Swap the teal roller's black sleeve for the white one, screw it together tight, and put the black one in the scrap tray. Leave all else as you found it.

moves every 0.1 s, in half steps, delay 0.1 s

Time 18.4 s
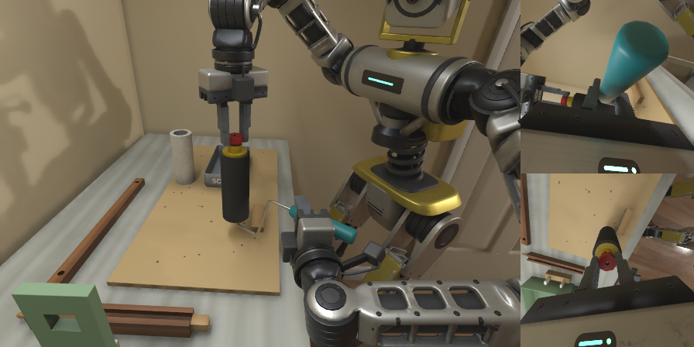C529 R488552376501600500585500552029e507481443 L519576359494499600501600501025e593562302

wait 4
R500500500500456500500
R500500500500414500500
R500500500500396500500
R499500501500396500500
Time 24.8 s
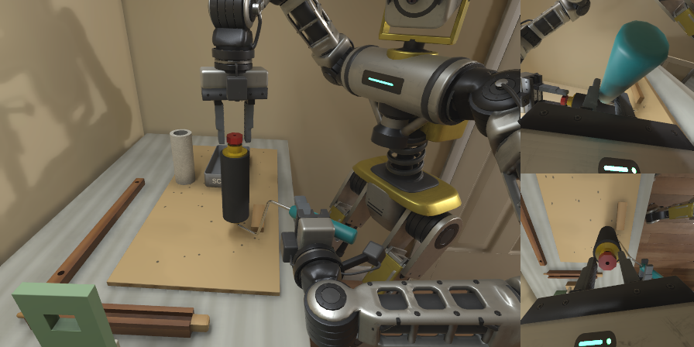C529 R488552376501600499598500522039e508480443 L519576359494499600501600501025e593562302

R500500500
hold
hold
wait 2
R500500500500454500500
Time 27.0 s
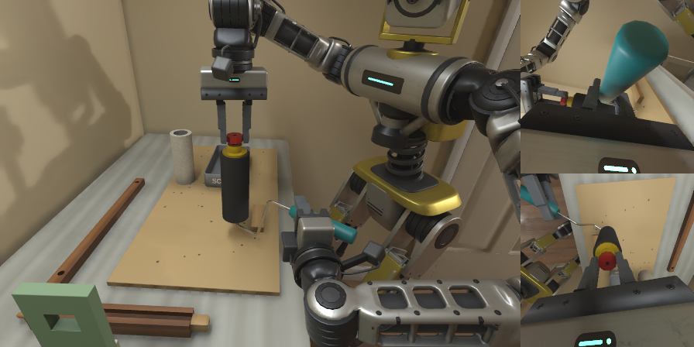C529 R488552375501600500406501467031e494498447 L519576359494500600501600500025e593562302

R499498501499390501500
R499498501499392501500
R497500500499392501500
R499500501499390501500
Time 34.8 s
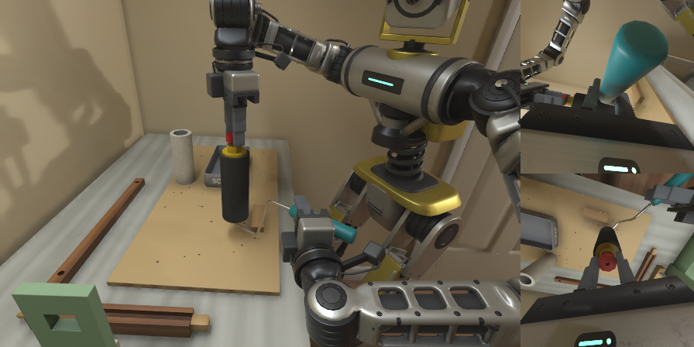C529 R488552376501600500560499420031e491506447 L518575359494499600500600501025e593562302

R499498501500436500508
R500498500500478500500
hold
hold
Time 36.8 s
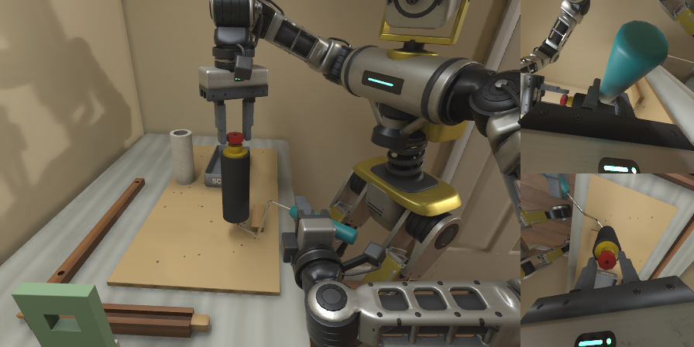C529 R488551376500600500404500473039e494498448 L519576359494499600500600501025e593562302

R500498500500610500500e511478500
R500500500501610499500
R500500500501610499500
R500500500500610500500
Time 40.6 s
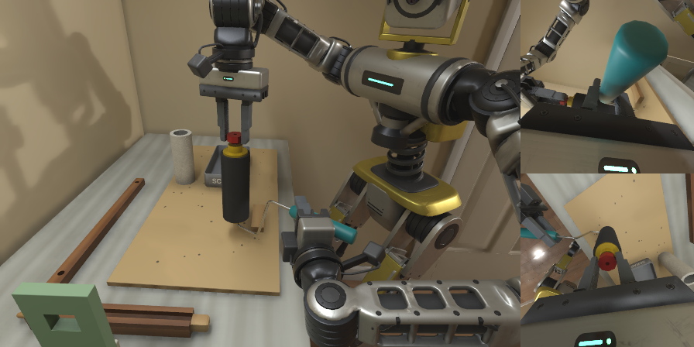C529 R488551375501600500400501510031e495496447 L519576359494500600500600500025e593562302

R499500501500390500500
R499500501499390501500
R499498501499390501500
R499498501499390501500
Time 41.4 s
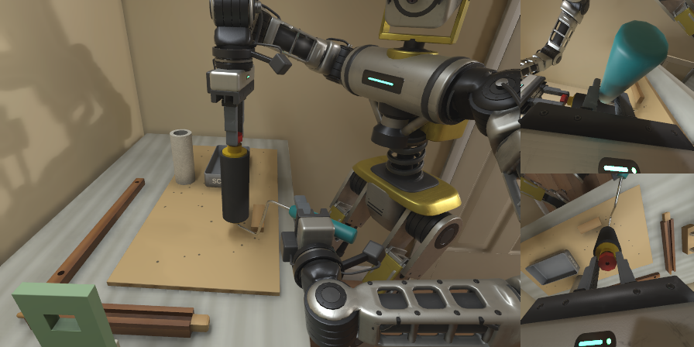C529 R488551376501600500501500400031e491504447 L519575359494500600500600500025e593562302

R499498501499390501500
R499498501500390500500
R499498499500396500510
R500500500500436500508
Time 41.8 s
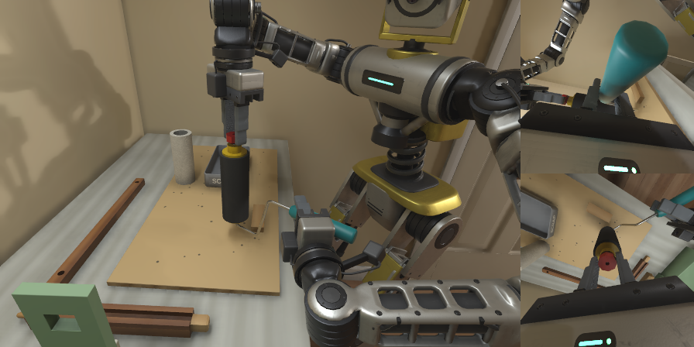C529 R488551376501600500574499432039e490507447 L519576359494499600501600501025e593562302

R500500500500478500500
hold
R501500499500508500500
R501500499500546500500e504488504
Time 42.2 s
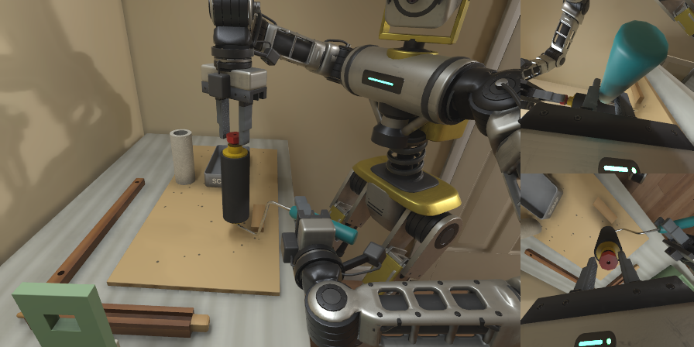C529 R488551376501600500578499438039e490507447 L519576359494499600500600501025e593562302

R500500500500588500500
R501498501500608500500
R500500500500610500500
R500500500500610500500
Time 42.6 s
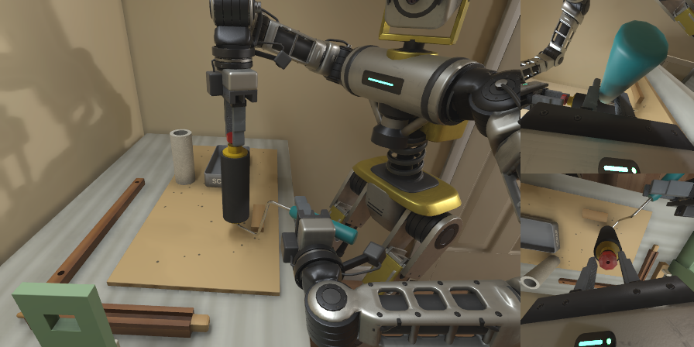C529 R488551376500600500516500401039e491504447 L519576359494499600500600501025e593562302

R500500500501610499500
R500500500501610499500e507480501
R500500500500610500500
R501498501500610500500
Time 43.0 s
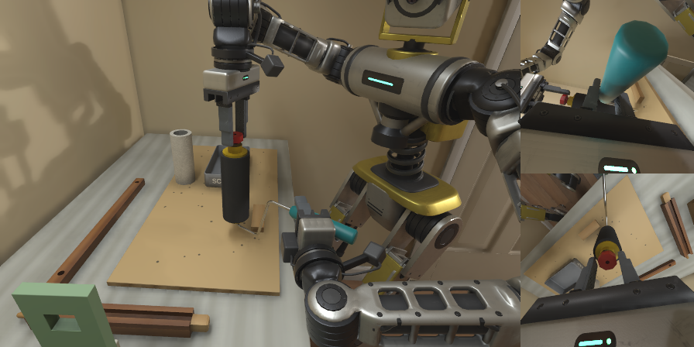C529 R488551376501600500438500422039e493500448 L519576359494499600500600501025e593562302

R501500501500610500500
R500500500500610500500
R501500499500610500500
R500500500501610499500e511480497
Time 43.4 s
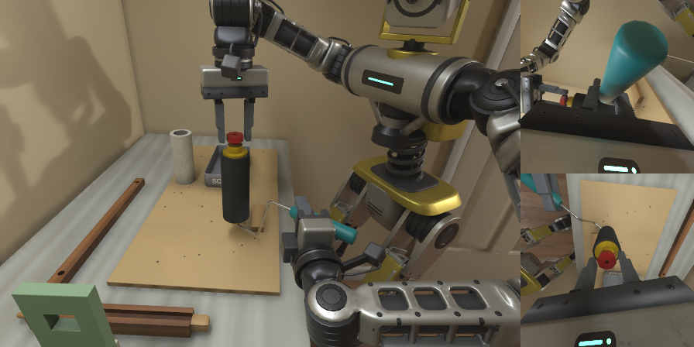C529 R488551376500600500400500494039e494497448 L519576359494499600500600501025e593562302

R500500500501610499500
R500498500500610500500
R500500500500610500500
R500500500500610500500
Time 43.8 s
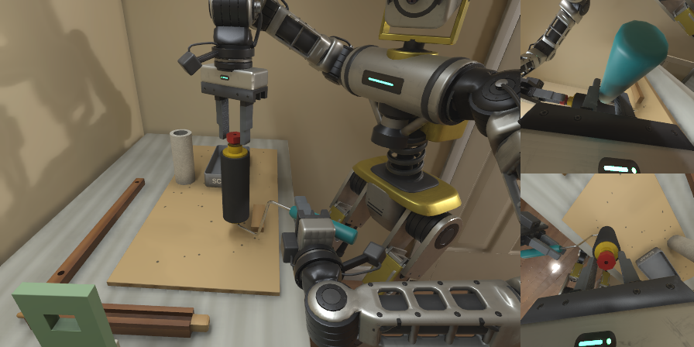C529 R488551376501600499429501570039e496493448 L519576359494499600500600501025e593562302

R500500500501610499500e517474494
R501500501501610499500
R500498500501610501500
R500500500500610500500
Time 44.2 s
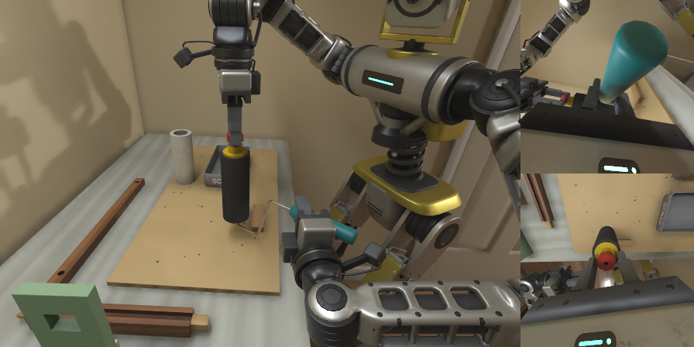C529 R488551376500600500505500600039e500488446 L519576359494499600500600501025e593562302

R500500500500610500500
R500500500501610499500
R500500500501610499500
R500500500500610500500
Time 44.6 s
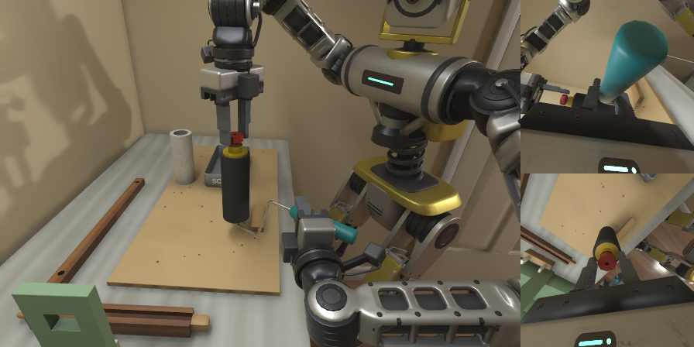C529 R488551376501600500577500563039e504484445 L519576359494499600500600501025e593562302

R501500501500602500500
R501498499500564500500e520484492
hold
R500500500
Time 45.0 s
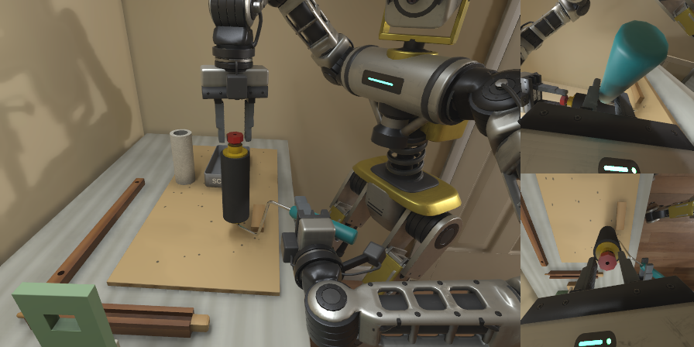C529 R488551375500600499598500519039e507480443 L519576359494499600500600501025e593562302

R499500501500500500461
hold
R500500500
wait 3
R500500500500456500500
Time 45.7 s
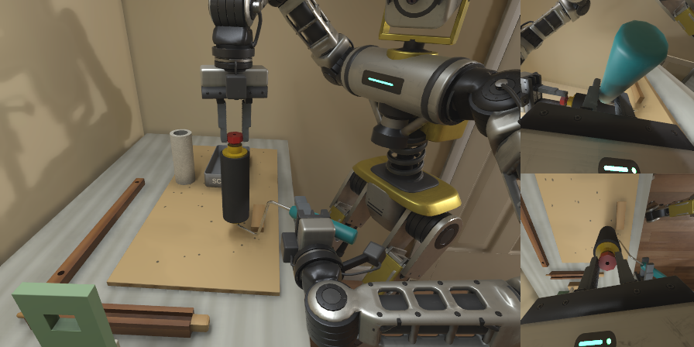C529 R488551376500600499598500519030e507480444 L519576359494499600500600501025e593562302

R500500500500412500500
R500500500500396500500
R501500501500396500500
R501500501500396500500
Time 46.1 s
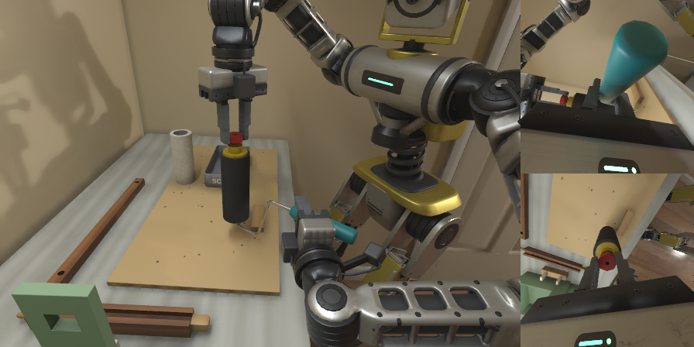C529 R488551375501600500569500573030e503485445 L519576359494499600500600501025e593562302

R500500500500396500500
R500500500500396500500
R500500500500396500500
R501500501500396500500e489514506
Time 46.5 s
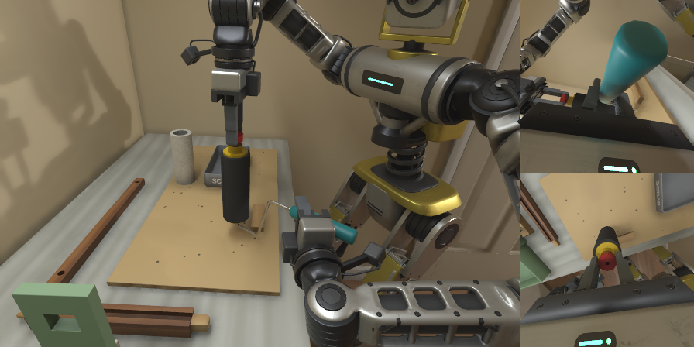C529 R488551375500600500497500600030e499490447 L519576359494499600500600501025e593562302

R501500501500396500500
R500500500500396500500
R499500501500396500500
R499500501500396500500
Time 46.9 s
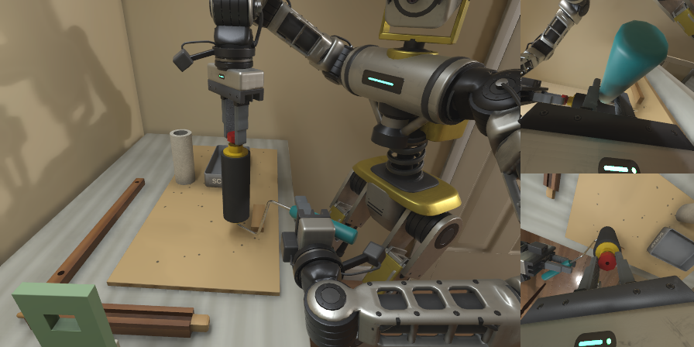C529 R488551375501600500427501568030e496494447 L519576359494499600500600501025e593562302

R500500503500396500500
R500500500500396500500
R499500501499396501500e494512500
R499500501499396501500
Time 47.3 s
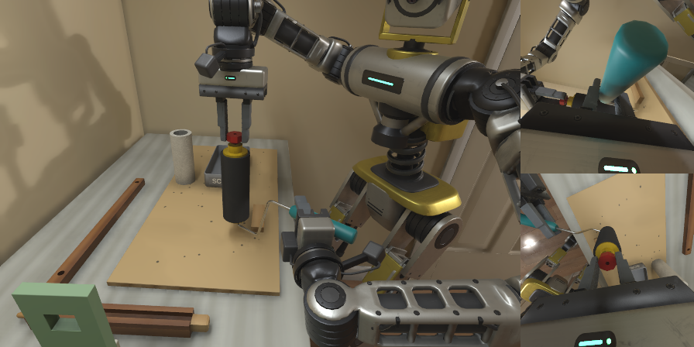C529 R488551375501600500400501495030e494498448 L519576359494500600500600500025e593562302

R499498501499396501500
R500498500500396500500
R500500500500396500500
R500500500499396501500
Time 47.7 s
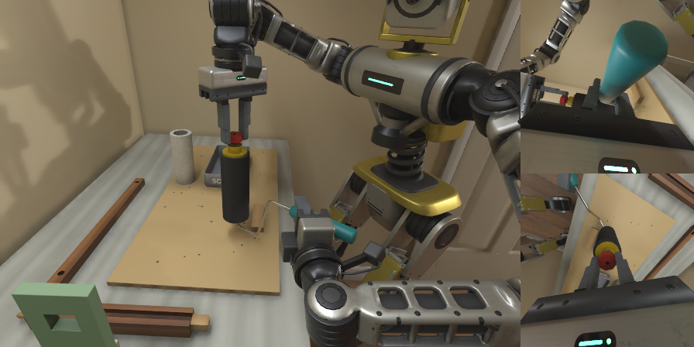C529 R488551375501600500433500426029e492502447 L519576359494499600500600501025e593562302

R500500503499396501500
R499498501499394501500e497506500
R500498500500402500500
R500496500501440501500
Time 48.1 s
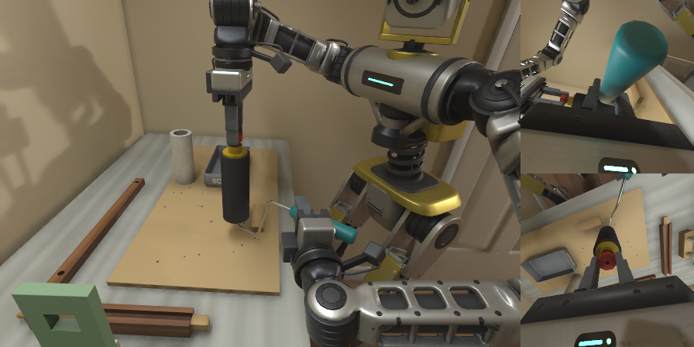C529 R488551376501600499506499400029e491504448 L519576359494500600501600500025e593562302

R500496500
R500494500500496500500
R500494500
hold
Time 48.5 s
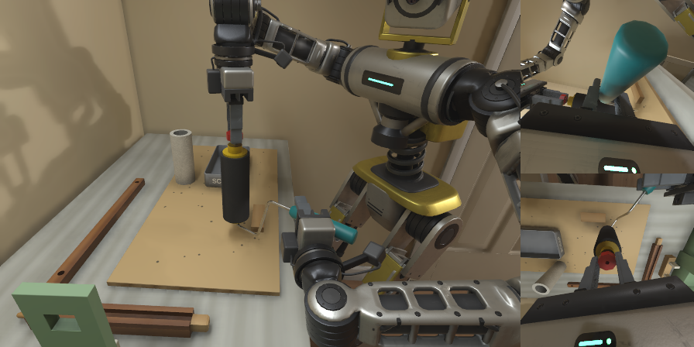C529 R488550376501600500524500403029e491504447 L519576359494499600500600501025e593562302

hold
hold
R501486501
R504476507500502500500
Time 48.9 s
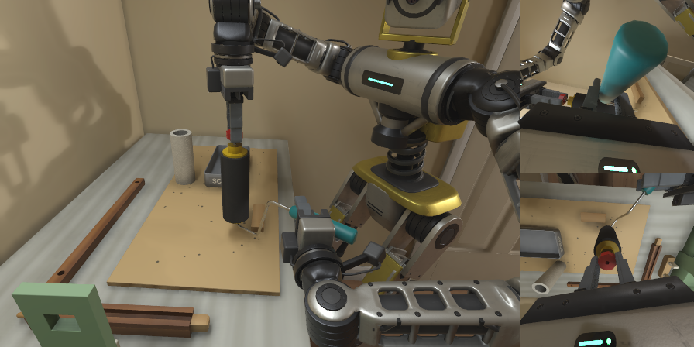C529 R488549376501600500523500403029e492503447 L519576359494499600500600501025e593562302

R517478534500508500500
R531486562500514500500
R540490584500518500500
R546496592501520499500
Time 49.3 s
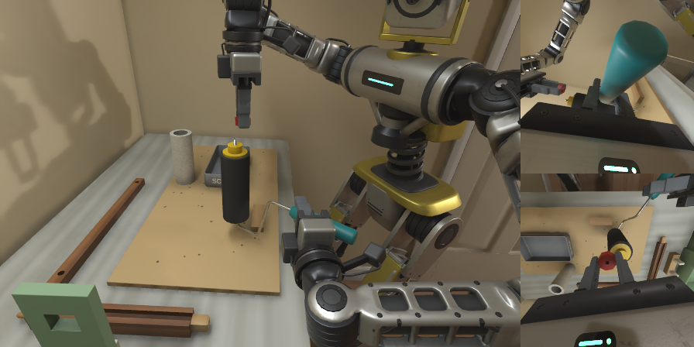C529 R494545388500600499514499401029e490501459 L519576359494499600500600501025e593562302

R547504594501522499500
R546512592501522499500e501496589
R543534587501524499500e502504582
R536558574501526499500e501520569
